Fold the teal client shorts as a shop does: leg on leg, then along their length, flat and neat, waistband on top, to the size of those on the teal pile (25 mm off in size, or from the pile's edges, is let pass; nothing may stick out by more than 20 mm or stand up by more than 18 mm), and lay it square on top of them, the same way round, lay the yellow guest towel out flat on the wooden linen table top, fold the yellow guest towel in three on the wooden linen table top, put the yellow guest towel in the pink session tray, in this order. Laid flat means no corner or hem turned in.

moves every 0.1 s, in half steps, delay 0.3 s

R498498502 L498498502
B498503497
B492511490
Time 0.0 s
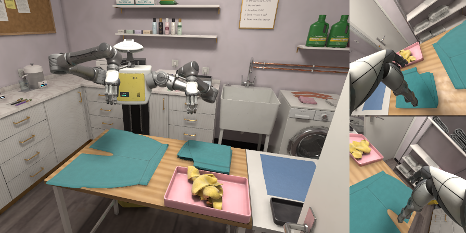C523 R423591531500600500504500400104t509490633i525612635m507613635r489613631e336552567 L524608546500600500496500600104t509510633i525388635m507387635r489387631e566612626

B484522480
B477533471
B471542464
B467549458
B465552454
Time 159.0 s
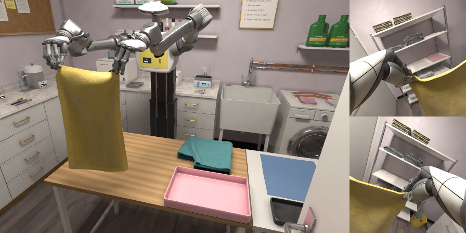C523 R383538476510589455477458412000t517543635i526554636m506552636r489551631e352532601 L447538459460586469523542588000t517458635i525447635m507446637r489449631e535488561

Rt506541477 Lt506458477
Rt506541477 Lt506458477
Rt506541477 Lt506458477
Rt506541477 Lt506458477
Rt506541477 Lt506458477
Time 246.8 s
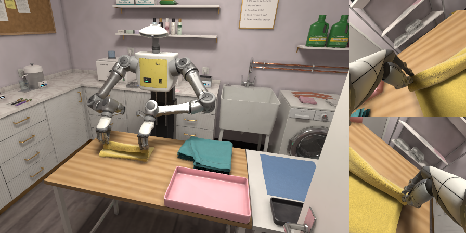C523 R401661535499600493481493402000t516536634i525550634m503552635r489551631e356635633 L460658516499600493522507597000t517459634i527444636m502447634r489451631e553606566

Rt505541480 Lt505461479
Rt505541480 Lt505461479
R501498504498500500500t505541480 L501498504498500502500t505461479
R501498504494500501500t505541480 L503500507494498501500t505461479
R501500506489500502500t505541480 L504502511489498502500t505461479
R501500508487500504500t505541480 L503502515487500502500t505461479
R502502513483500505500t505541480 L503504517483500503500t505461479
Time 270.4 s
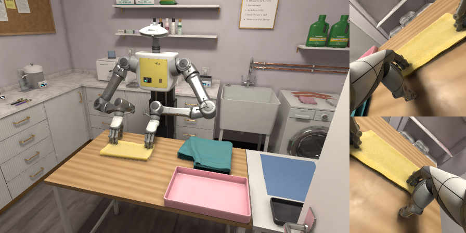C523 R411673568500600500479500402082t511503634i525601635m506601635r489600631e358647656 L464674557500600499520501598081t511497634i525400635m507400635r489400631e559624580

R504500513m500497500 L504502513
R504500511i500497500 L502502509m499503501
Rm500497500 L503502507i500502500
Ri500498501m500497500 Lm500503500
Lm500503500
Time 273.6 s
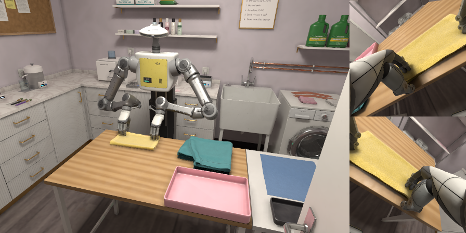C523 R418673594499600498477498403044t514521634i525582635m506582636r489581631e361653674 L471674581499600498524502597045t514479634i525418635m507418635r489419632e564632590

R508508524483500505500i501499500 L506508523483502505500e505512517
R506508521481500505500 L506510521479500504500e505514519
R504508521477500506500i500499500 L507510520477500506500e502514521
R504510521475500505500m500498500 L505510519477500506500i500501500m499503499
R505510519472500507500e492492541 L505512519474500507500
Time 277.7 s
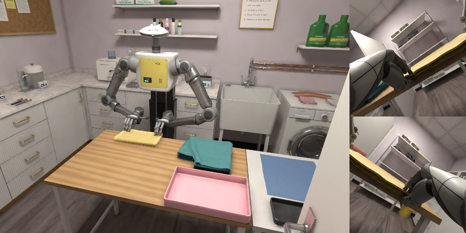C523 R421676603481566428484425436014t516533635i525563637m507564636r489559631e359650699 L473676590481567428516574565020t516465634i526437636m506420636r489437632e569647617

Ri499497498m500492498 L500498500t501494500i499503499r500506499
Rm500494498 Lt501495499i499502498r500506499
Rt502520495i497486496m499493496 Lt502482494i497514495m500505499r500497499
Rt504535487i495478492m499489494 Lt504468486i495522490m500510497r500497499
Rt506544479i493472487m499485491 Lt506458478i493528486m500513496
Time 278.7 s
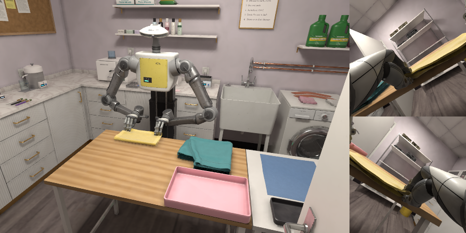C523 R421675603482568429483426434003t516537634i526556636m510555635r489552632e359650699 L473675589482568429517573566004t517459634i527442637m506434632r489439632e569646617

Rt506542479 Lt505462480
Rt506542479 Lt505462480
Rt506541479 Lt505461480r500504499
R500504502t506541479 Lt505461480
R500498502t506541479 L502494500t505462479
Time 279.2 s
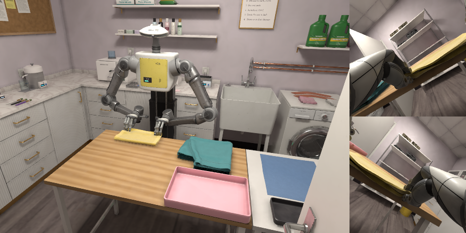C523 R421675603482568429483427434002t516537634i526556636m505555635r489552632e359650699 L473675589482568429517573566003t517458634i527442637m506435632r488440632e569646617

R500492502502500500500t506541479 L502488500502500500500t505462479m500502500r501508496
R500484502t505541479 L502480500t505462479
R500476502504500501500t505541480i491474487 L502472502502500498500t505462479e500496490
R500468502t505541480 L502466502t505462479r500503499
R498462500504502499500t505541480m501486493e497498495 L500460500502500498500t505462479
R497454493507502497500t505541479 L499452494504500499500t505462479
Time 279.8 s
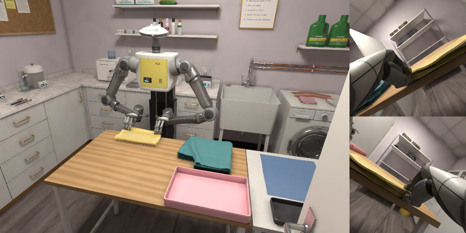C523 R421672603482569430483428433001t516538634i527555636m505555635r489552632e359650699 L473672589482569430517572567002t517456634i527441637m506435632r489445630e569646616

R497448485509500498500t505541479 L497448485509500498500t505462479r500502499
R492444476509500498500t505541479 L494444477511500496500t505462479e495492473
R491442470509500498500t506541479 L492442468511500496500t505462479e488490465
R490442464511500498500t506541479 L490442464511500496500t505462479e487488463
R489444459513500498500t505541479i491475487 L489444459513500496500t505462479e485498481
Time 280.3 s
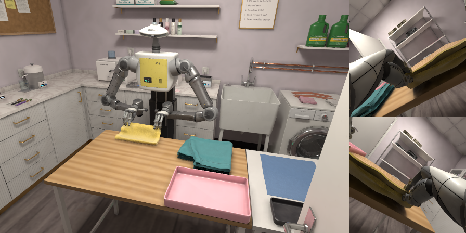C523 R420660600483574435481433428000t516538634i527555636m502553635r488550631e359651697 L472659587483574435518567572002t517456634i527441637m506435632r489446630e569644612

R486446455515500497500t506541479 L488448455513500496500t505462479e484504489
R486450453515500497500t506541479 L488450453513500496500t505462479e478498476
R487454451513500498500t506541479 L487452449513500498500t505462479e475494469
R485458448511500498500t506541479 L486456446511500498500t505462479e471502478
R484460446511500498500t506541479 L486460444509500498500t505462479e472498475
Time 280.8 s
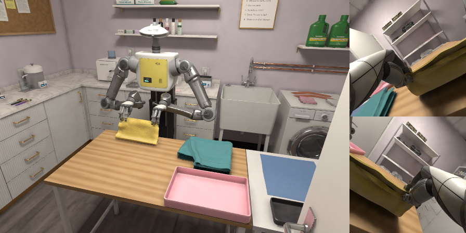C523 R417647590485581444480442421000t516538634i527555636m502553635r488550631e362653686 L470647577486581444520558579002t517456634i527441637m506435632r489446629e565644607

R484462444511502498500t506541479 L486462444509500498500t505462479e473486460
R484464442509502498500t506541479 L484464442509500498500t505462479e475476451
R482466442509500498500t506541479 L485468440509500498500t505462479e477472451
R483470440509500498500t506541479 L485470438509500498500t505462479e480470454
R483472440509502498500t506541479 L485472438509500498500t505462479e482470456
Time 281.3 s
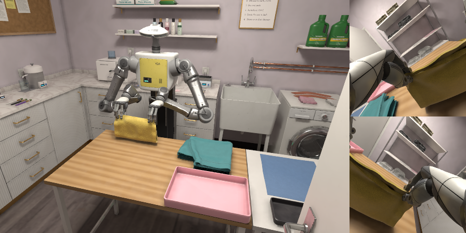C523 R414637574488588453478452415000t516538634i527555636m502553635r488550631e365653661 L466637561488588453522548585002t517456634i527441637m506435632r489447629e557641596

R483474440506502499500t506541479 L485474438506498499500t505462479e483470458
R481478439t506541479 L485476438504498499500t505462479
R481480439502500498500t506541479 L485478438t505462479
R481480439504500499500t506541479e491472451 L483478438502500500500t505462479
R481480438t506541479e491468451 L483480436504500501500t505462479
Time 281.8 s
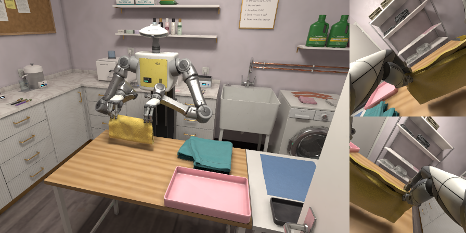C523 R409630558489591460477458412000t516538634i527555636m502553635r488550631e365647644 L462630545490591460523541588002t517457634i527441637m506435632r489447629e552633585

R479482435502502500500t506541479e494470456 L484482434504500499500t505462479r500501500
R479484435502502498500t506541479e497472459 L486484434t505462479
R481486438502500498500t506541479e497472459 L483486436502500500500t505462479
R481488438502500498500t506541479 L483488436504500501500t505462479r500502499
R479490437t506541479 L483488436t505462479
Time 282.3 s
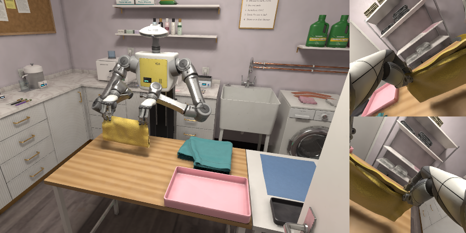C523 R405626541490592463477462410000t516538634i527555636m502553635r488550631e364639632 L457626528491593463524538589002t517457634i527441637m506435632r489447630e548626577

R479490437502502500500t506541479 L485490436502500500500t505462479e482472476
R481492439t506541479 L485490438t505462479r500501500e482472476
R484492444500500500500t506541479 L488490443500498500500t505462479
R483494450500500498500t506541479 L489492447t505462479
R484494456t506541479 L488494453500500500500t505462479r500501500
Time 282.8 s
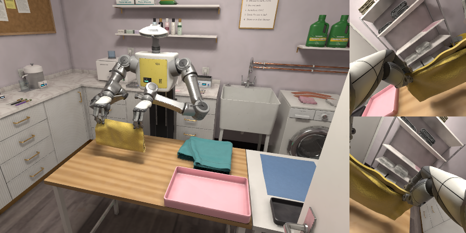C523 R401624526490594466477465409000t516538634i527555636m502553635r488550631e364634624 L453624513491594466524535591002t517457634i527442637m506435632r489448629e544621572

R485496463500502500500t506541479 L491496460502500500500t505462479
R487498469t506541479 L494496468t505462479
R491498474t506541479 L495496473t505462479
R491498480500500500500t506541479 L496498479t505462479
R492498486t506541479 L499498486t505462479
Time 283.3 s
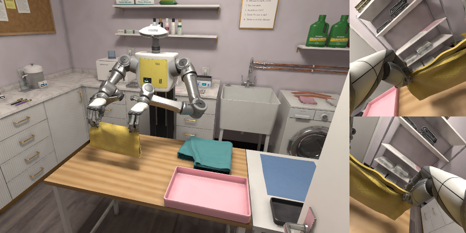C523 R398623513491594467477466409000t516538634i527555636m502553635r488550631e365628616 L450622500491594468524534591002t517457634i527442637m506435632r489448630e538616567

R495500495t506541479 L499498494500500500500t505462479
Rt506541479 Lt505462479
Rt506541479 Lt505462479
Rt506541479 Lt505462479
Rt506541479 Lt505462479
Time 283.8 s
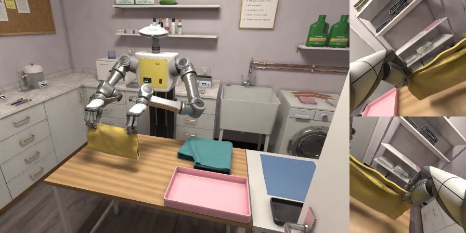C523 R397622509492594467477466409000t516538634i527555636m502553635r488550631e366626615 L449622496491594468524534591002t517457634i527442637m506435632r489448630e537615566

Rt506541479 Lt505462479
Rt506541479 Lt505462479
Rt506541479 Lt505462479
Rt506541479 Lt505462479
Rt506541479 Lt505462479
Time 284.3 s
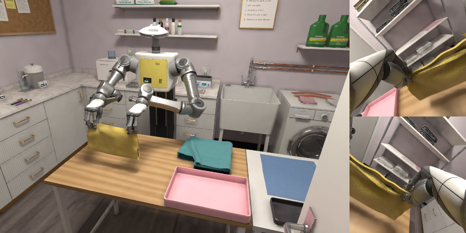C523 R397623509491594467477466409000t516538634i527555636m502553635r488550631e366627615 L449622496491594468524534591002t517457634i527442637m506435632r489448630e537615566

Rt506541479 Lt505462479
Rt506541479 Lt505462479
Rt506541479 Lt505462479
Rt506541479 Lt505462479
Rt506541479 Lt505462479
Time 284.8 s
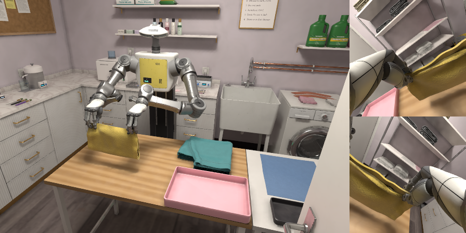C523 R397623509491594467477466409000t516538634i527555636m502553635r488550631e366627615 L449622496491594468524534591002t517457634i527442637m506435632r489448630e537615566

Rt506541479 Lt505462479
Rt506541479 Lt505462479
Rt506541479 Lt505462479
Rt506541479 Lt505462479
Rt506541479 Lt505462479
Rt506541479 Lt505462479
Rt506541479 Lt505462479
Rt506541479 Lt505462479
Rt506541479 Lt505462479
Rt506541479 Lt505462479
Rt506541479 Lt505462479
Rt506541479 Lt505462479
Rt506541479 Lt505462479
Rt506541479 Lt505462479
Rt506541479 Lt505462479
Rt506541479 Lt505462479
Rt506541479 Lt505462479
Rt506541479 Lt505462479
Rt506541479 Lt505462479
Rt506541479 Lt505462479
Rt506541479 Lt505462479
Rt506541479 Lt505462479
Rt506541479 Lt505462479
Rt506541479 Lt505462479
Rt506541479 Lt505462479
Rt506541479 Lt505462479
Rt506541479 Lt505462479
Rt506541479 Lt505462479
Rt506541479 Lt505462479
Rt506541479 Lt505462479
Rt506541479 Lt505462479
Rt506541479 Lt505462479
Rt506541479 Lt505462479
Rt506541479 Lt505462479
Rt506541479 Lt505462479
Rt506541479 Lt505462479
Rt506541479 Lt505462479
Rt506541479 Lt505462479
Rt506541479 Lt505462479 B500501500
Rt506541479 Lt505462479 B500507500
Rt506541479 Lt505462479 B501515500
Rt506541479 Lt505462479 B502523500
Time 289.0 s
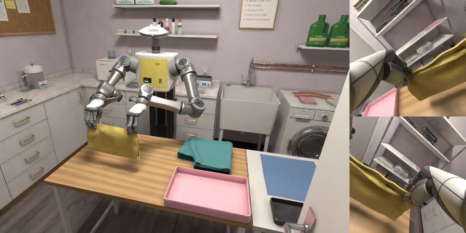C523 R397623509491594467477466409000t516538634i527555636m502553635r488550631e366627615 L449622496491594468524534591002t517457634i527442637m506435632r489448630e537615566

Rt506541479 Lt505462479 B503531500
Rt506541479 Lt505462479 B503539501
Rt506541479 Lt505462479 B503546501
Rt506541479 Lt505462479 B503552500
Rt506541479 Lt505462479 B504558500
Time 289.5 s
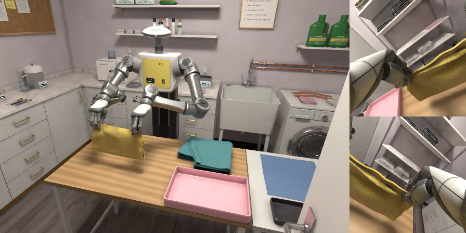C523 R407623506492594467477466409000t516538634i527555636m502553635r488550631e379627610 L459622492492594467524534591002t517457634i527442637m506435632r489448630e550615562

Rt506541479 Lt505462479 B505563501
Rt506541479 Lt505462479 B505567501
Rt506541479 Lt505462479 B505570501
Rt506541479 Lt505462479 B505572500
Rt506541479 Lt505462479 B505573501
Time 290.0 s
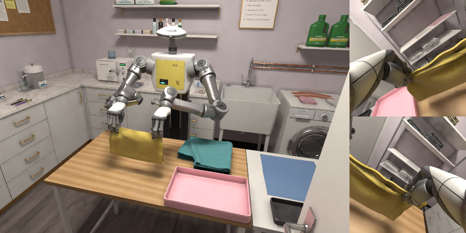C523 R436623496492594467477466409000t516538634i527555636m502553635r488550631e408627600 L488622483492594467523534591002t517457634i527442637m506435632r489448630e579615552

Rt506541479 Lt505462479 B505573501
Rt506541479 Lt505462479 B505573501
Rt506541479 Lt505462479 B505571500
Rt506541479 Lt505462479 B505568501
Rt506541479 Lt505462479 B505564501
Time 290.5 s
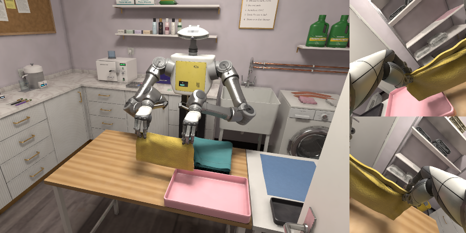C523 R469623485492594467477466409000t516538634i527555636m502553635r488550631e437627591 L521622472492594467523534591002t517457634i527442637m506435632r489448630e609615543

Rt506541479 Lt505462479 B504559501
Rt506541479 Lt505462479 B503553500
Rt506541479 Lt505462479 B503548500
Rt506541479 Lt505462479 B503541500
Rt506541479 Lt505462479 B503534500
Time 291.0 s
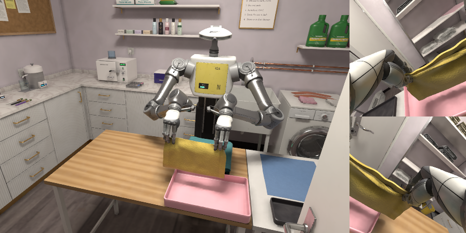C523 R503623474491594467477466409000t516538634i527555636m502553635r488550631e471627579 L555623461491594468523534591002t517457634i527442637m506435632r489448630e642615532

Rt506541479 Lt505462479 B502526501
Rt506541479 Lt505462479 B501517500
Rt506541479 Lt505462479 B500508500
Rt506541479 Lt505462479
Rt506541479 Lt505462479
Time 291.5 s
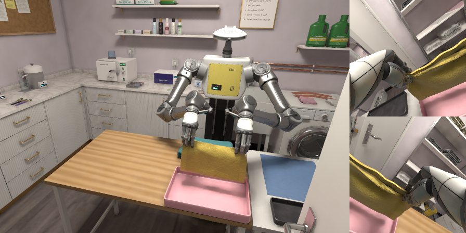C523 R524623467491594467477466409000t516538634i527555636m502553635r488550631e492627572 L576623454491594468523534591002t517457634i527442637m506435632r489448630e663615525

Rt506541479 Lt505462479
Rt506541479 Lt505462479
Rt506541479 Lt505462479
Rt506541479 Lt505462479
Rt506541479 Lt505462479
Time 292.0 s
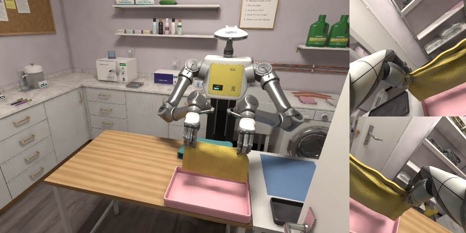C523 R524623467492594467477466409000t516538634i527555636m502553635r488550631e492627572 L576622454492594467523534591002t517457634i527442637m506435632r489448630e664615525

Rt506541479 Lt505462479
Rt506541479 Lt505462479
Rt506541479 Lt505462479
Rt506541479 Lt505462479
R496498497t506541479 L496498497t505462479
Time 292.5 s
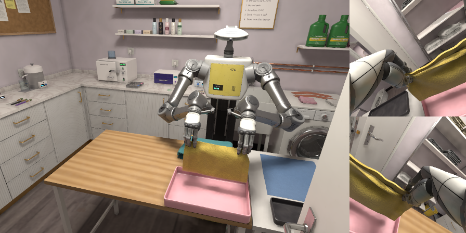C523 R524623467492594467477466409000t516538634i527555636m502553635r488550631e492627572 L576622454492594467523534591002t517457634i527442637m506435632r489448630e664615525

R492498490t506541479 L494498491t505462479
R485498481498500500500t506541479 L488498479498500500500t505462479
R481500472t506541479 L481500468t505462479
R476502463498500502500t506541479 L479502461498500502500t505462479
R475502459498500502500t506541479 L477502459496502501500t505462479
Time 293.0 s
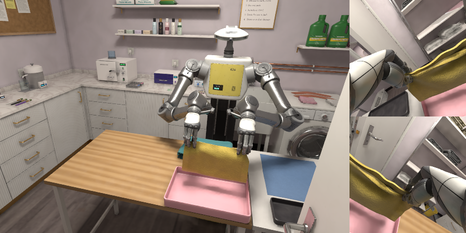C523 R524623466492594467477466409000t516538634i527555636m502553635r488550631e492626572 L576622453492594467523534591002t517457634i527442637m506435632r489448630e663615524

R477504459496502501500t506541479 L479504460496502501500t505462479
R481506462t506541479 L481504458496500501500t505462479
R483506462496500501500t506541479 L485506459496500501500t505462479
R485506461496500501500t506541479 L487510461496502501500t505462479
R487514461496500501500t506541479 L489514461496502501500t505462479e477490494
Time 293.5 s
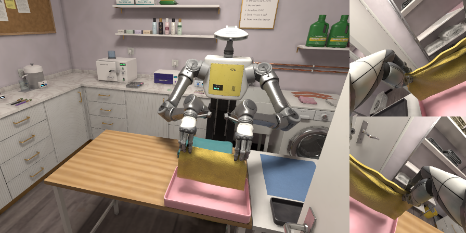C523 R517624455491593465477464410000t516538634i527555636m502553635r488550631e494622568 L570624441491593465523536590002t517457634i527442637m506435632r489448630e654612522

R488520463496500501500t506541479 L491520462496500501500t505462479e476492496
R490526466496500501500t506541479 L492526464496500501500t505462479e476498500
R492528468496500501500t506541479 L492528468496500501500t505462479e473502501
R492524476t506541479 L494524477496500501500t505462479
R495518485t506541479 L497516485t505462479
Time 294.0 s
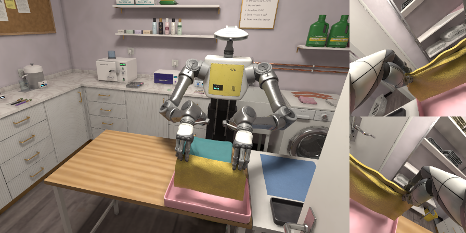C523 R514627445490592463477462411000t516538634i527555636m502553635r488550631e496620565 L566627431491592463523538589002t517457634i527441637m506435632r489448630e650610521

R497508493t506541479 L499508494t505462479
R498502500498500500500t506541479 Lt505462479
R500498502t506541479 Lt505462479
Rt506541479 L502498502t505462479
Rt506541479 Lt505462479
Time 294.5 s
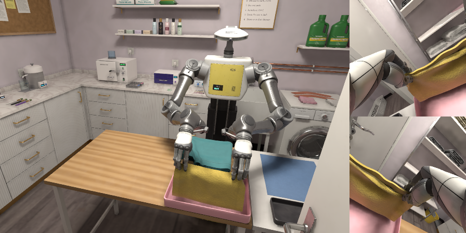C523 R513633438490592461477460411000t516538634i527555636m502553635r488550631e499620563 L565633425490592461523540589002t517456634i527441637m506435632r489448630e646611521

Rt506541479 Lt505462479
Rt506541479 Lt505462479
Rt506541479 Lt505462479
Rt506541479 Lt505462479
Rt506541479 Lt505462479
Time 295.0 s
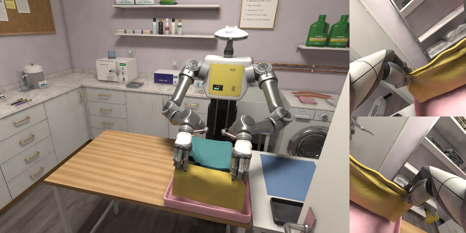C523 R513634438490592461477460411000t516538634i527555636m502553635r488550631e499620563 L565634425490591461523541589002t517456634i527441637m506435632r489448630e646611521

Rt506541479 Lt505462479
Rt506541479 Lt505462479
R500502502t506541479 L500502502t505462479
R497506504t506541479 L500506502t505462479
R497512504500500502500t506541479 L500512502t505462479
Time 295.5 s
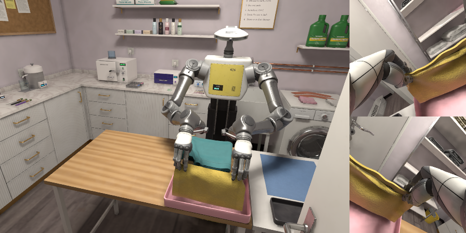C523 R513634438490592461477460411000t516538634i527555636m502553635r488550631e499620563 L565634425490591461523541589002t517456634i527441637m506435632r489448630e646611521

R499514504t506541479 L501516504t505462479
R501520506498500502500t506541479 L503520505498500502500t505462479
R502522509t506541479 L504522509t505462479
R503524517496500501500t506541479e497516514 L505522515496500501500t505462479
R504522523494500501500t506541479 L506522521494500501500t505462479
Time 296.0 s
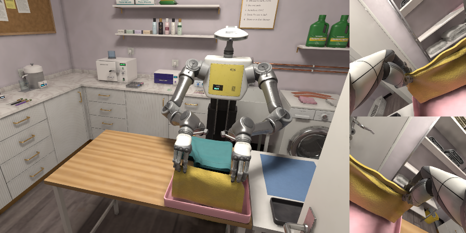C523 R512637438489591461477459412000t516538634i527555636m502553635r488550631e499622564 L564637425490591461523541588002t517456634i527441637m506435632r489448630e645614522

R505522527494500501500t506541479 L507522528494500501500t505462479
R507518528493500503500t505541479 L509518528494500501500t505462479
R509518530493500503500t505541479 L511516528494500501500t505462479
R509518530496500501500t505541479 L511516528495500503500t505462479
R507518530496500501500t505541479 L509518528496500501500t505462479e516518515
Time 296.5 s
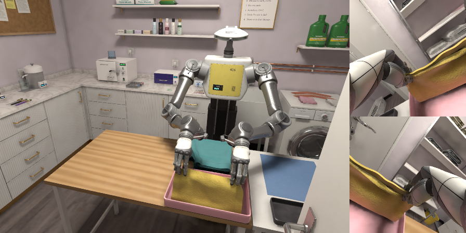C523 R513643443489589456477455414000t516538634i527555636m502553635r488550631e498628570 L565643430489589456522545587002t517456634i527441637m507435632r489448630e649620527

R507518528496500501500t505541479 L507518528496500501500t505462479
R505520527t505541479 L507518528t505462479
R505520525498500502500t505541479 L507522528498500502500t505462479
R505520525498500502500t505541479 L507520526t505462479
R507520526496500501500t505541479 L508522524498502500500t505462479
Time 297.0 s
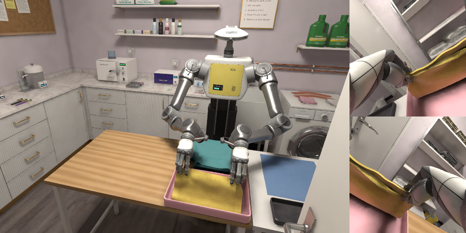C523 R515647449487587453478451416000t516538634i527555636m502553635r488550631e498634576 L567647436488587453521549584002t517456634i528441637m507435632r489448630e652625530

R505522525t505541479 L508520524496502499500t505462479
R505522525t505541479 L507524526t505462479
R506522523t505541479 L506522523498500502500t505462479
R504522523t505541479e497512518 L506522521t505462479
R504522521t505541479e497510516 L506520521t505462479
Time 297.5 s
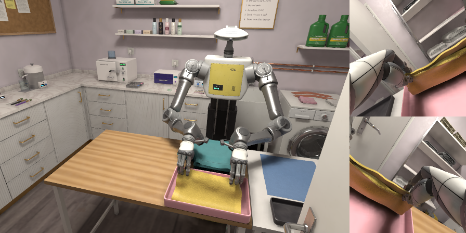C523 R517654456487586450478449417000t516538634i527555636m502553635r488550631e499641584 L569654442487586450522551583002t517456634i528441637m507435633r489448630e656632536

R503518519t505541479 L505520519t505462479
R503516515t505541479 L505516515t505462479e503502505
R504512513t505541479 L504512513t505462479e504500503
R502508511t505541479 L504508509t505462479
R501506508t505541479 L503506507t505462479
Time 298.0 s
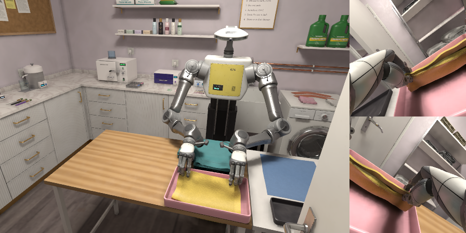C523 R518660461487586450478449417000t516538634i527555636m502553635r488550631e499644589 L570660447487585450521552583002t517456634i528441637m507435633r489448630e658636540

Rt505541479 Lt505462479
Rt505541479 Lt505462479
Rt505541479 Lt505462479
Rt505541479 Lt505462479
Rt505541479 L502498502t505462479
